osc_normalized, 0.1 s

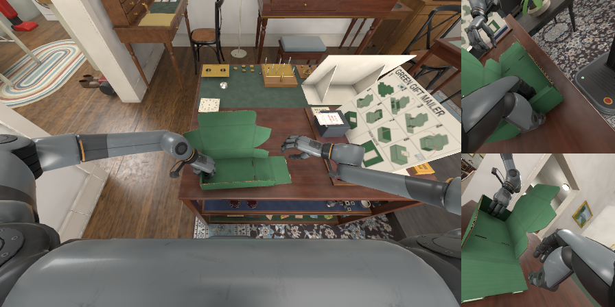R 496 -251 871, 24 44 -87, 45 74 50, 31, tips 17 24 123, 26 71 125, 6 71 125, -15 71 121. L 410 117 821, 0 20 -98, -4 98 20, 4, tips 17 -35 123, 24 -56 123, 6 -56 122, -13 -56 119. Base. Head 0 58. Camera 117 -1 1468, 53 0 -85, 0 -100 0

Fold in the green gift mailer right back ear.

[0.053, 0.109, -0.055, 0.017, -0.011, 0.034, 0.36, 0.000, 0.000, 0.000, 0.000, 0.000, 0.000, 0.000, 0.000, 0.000, 0.000, 0.000, 0.000, 0.000, 0.000, 0.000, 0.000, 0.000, 0.000, 1.00, 0.000, 0.000, 0.000, 0.000, 0.000, 0.000, 0.000, 0.000, 0.000, 0.000, 0.000, 0.000, 0.000, 0.000, 0.000, 0.000, 0.000]
